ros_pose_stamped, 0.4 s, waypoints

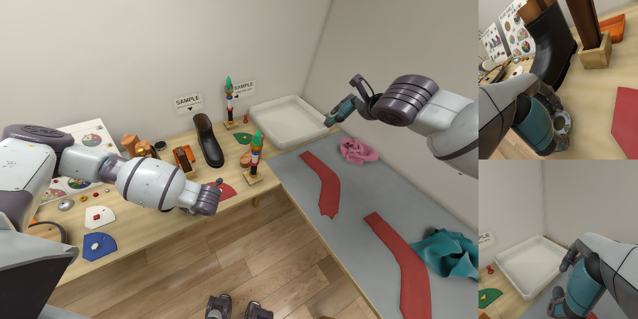R 702 -210 1120, 25 43 -87, 89 -45 4, 18, tips 24 31 133, 25 85 135, 9 55 93. L 392 277 781, 1 1 -100, -13 -99 -1, 46, tips 22 -25 153, 33 -91 155, 9 -90 154. Base. Camera 146 15 1504, 61 12 -78, 20 -98 0
right_pose: {position: {x: 0.7021, y: -0.2100, z: 1.1196}, orientation: {x: -0.820, y: -0.512, z: -0.227, w: 0.119}}
right_gripper: {position: 0.0185}
right_thumb: {thumb_x: 0.0240, thumb_y: 0.0309, thumb_z: 0.1330}
right_index: {index_x: 0.0253, index_y: 0.0850, index_z: 0.1350}
right_middle: {middle_x: 0.0085, middle_y: 0.0546, middle_z: 0.0929}
left_pose: {position: {x: 0.3917, y: 0.2766, z: 0.7809}, orientation: {x: -0.998, y: 0.067, z: -0.004, w: 0.003}}
left_gripper: {position: 0.0458}
left_thumb: {thumb_x: 0.0217, thumb_y: -0.0247, thumb_z: 0.1530}
left_index: {index_x: 0.0334, index_y: -0.0914, index_z: 0.1545}
left_middle: {middle_x: 0.0092, middle_y: -0.0905, middle_z: 0.1542}
base: {forward: 0.0000, left: 0.0000, turn_left: 0.000}

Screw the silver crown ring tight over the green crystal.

right_pose: {position: {x: 0.7021, y: -0.2100, z: 1.1195}, orientation: {x: -0.820, y: -0.512, z: -0.226, w: 0.119}}
right_gripper: {position: 0.0186}
right_thumb: {thumb_x: 0.0240, thumb_y: 0.0310, thumb_z: 0.1330}
right_index: {index_x: 0.0251, index_y: 0.0850, index_z: 0.1349}
right_middle: {middle_x: 0.0085, middle_y: 0.0544, middle_z: 0.0922}
left_pose: {position: {x: 0.4166, y: 0.2678, z: 0.8627}, orientation: {x: -0.997, y: 0.075, z: -0.004, w: 0.003}}
left_gripper: {position: 0.0314}
left_thumb: {thumb_x: 0.0219, thumb_y: -0.0362, thumb_z: 0.1508}
left_index: {index_x: 0.0328, index_y: -0.0856, index_z: 0.1533}
left_middle: {middle_x: 0.0091, middle_y: -0.0835, middle_z: 0.1523}
base: {forward: -0.0001, left: -0.0002, turn_left: 0.000}
